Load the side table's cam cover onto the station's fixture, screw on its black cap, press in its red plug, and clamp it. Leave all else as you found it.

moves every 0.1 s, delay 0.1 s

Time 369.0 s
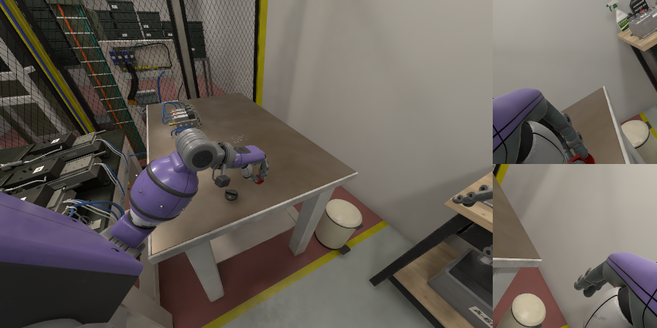C539 R601571292509598517542481588096t515488623i523606624m507606625r490540566e607569199 L504586341524595518422530445000t516459622i523443624m506444624r490457556e426594292 E526539

B482503584
B481503584
B481503586
B482503584
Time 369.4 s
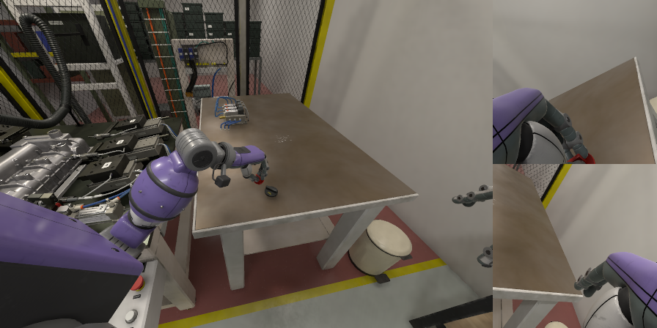C539 R601571292509598517542481588096t515488623i523606624m507606625r490540566e608569199 L504586341524595518422530445000t516459622i523443624m506444624r490457556e426594292 E526539

B482503584
B482503582
B484503576
B484502574
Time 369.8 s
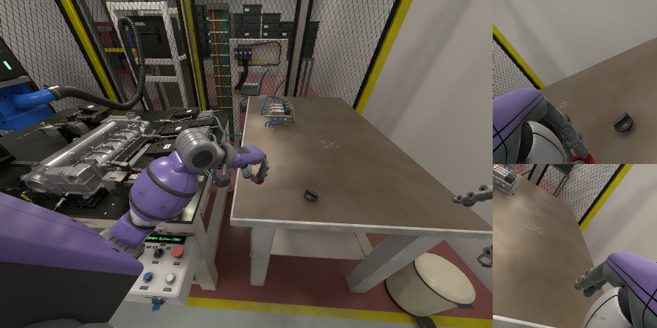C539 R601571292509598517542481588096t515488623i523606624m507606625r490540566e608569199 L504586341525595518422530445000t516459622i523443624m506444624r490457556e426594292 E526539

B485502567
B486502564
B488502557
B489502552
